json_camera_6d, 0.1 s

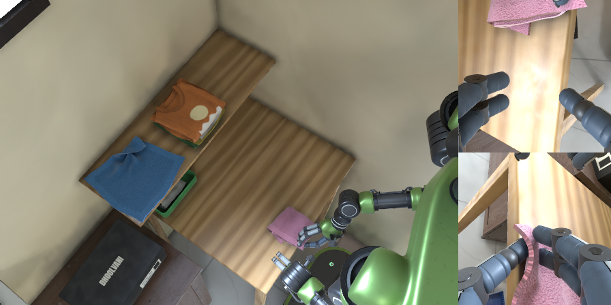R 263 323 1679, -81 47 36, -59 -67 -46, 1, tips 0 -11 147, 12 7 149, -12 7 147. L 192 387 1620, -25 -13 96, 69 67 27, 46, tips 0 32 145, 12 -31 146, -12 -31 146. Base. Camera 2493, -4 -44 -90
{"right": {"position": [0.263, 0.323, 1.679], "rotation": [-0.022, 0.582, -0.813, -0.588, -0.665, -0.461], "gripper": 0.001, "thumb": [0.000, -0.011, 0.147], "index": [0.012, 0.007, 0.149], "middle": [-0.012, 0.007, 0.147]}, "left": {"position": [0.192, 0.387, 1.620], "rotation": [0.675, -0.733, 0.077, 0.694, 0.667, 0.271], "gripper": 0.046, "thumb": [0.000, 0.032, 0.145], "index": [0.012, -0.031, 0.146], "middle": [-0.012, -0.031, 0.146]}, "base": [0.000, 0.000, 0.000]}

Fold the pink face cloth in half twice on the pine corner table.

{"right": {"position": [0.264, 0.304, 1.669], "rotation": [-0.050, 0.577, -0.815, -0.606, -0.666, -0.435], "gripper": 0.000, "thumb": [0.000, 0.006, 0.139], "index": [0.012, -0.009, 0.142], "middle": [-0.012, -0.004, 0.142]}, "left": {"position": [0.192, 0.387, 1.620], "rotation": [0.675, -0.733, 0.077, 0.694, 0.667, 0.271], "gripper": 0.045, "thumb": [0.000, 0.031, 0.145], "index": [0.012, -0.031, 0.146], "middle": [-0.012, -0.031, 0.146]}, "base": [0.000, 0.000, 0.000]}
